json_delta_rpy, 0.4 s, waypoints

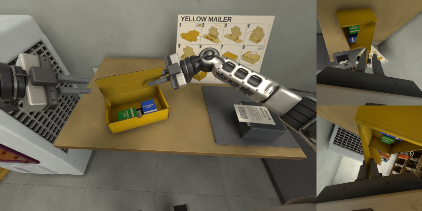R 487 -17 140, 2 93 -36, -81 -19 -56, 8. L 406 167 205, 52 -62 -59, 83 20 52, 18. Base. Head -6 50. Camera 115 -7 444, 64 -7 -77, -11 -99 0

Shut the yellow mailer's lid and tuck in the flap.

{"right": {"position": {"x": 0.5, "y": -0.3, "z": -0.6}, "rotation": {"roll": 0.5, "pitch": 0.1, "yaw": 0.0}, "grip": 0.00}, "left": {"position": {"x": 25.6, "y": -52.6, "z": 34.3}, "rotation": {"roll": 4.2, "pitch": 5.4, "yaw": 2.8}, "grip": 0.27}, "base": {"forward": 0.1, "left": 0.0, "turn_left": 0.0}, "head": {"pan": -0.1, "tilt": 0.0}}
